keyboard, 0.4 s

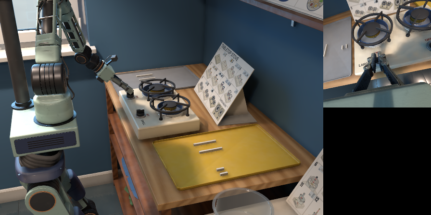R -166 724 1671, 68 70 21, 29 0 -96, 9. Base. Camera 1667, 0 44 90, 100 1 0

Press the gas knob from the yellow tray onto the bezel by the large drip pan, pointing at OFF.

> z12
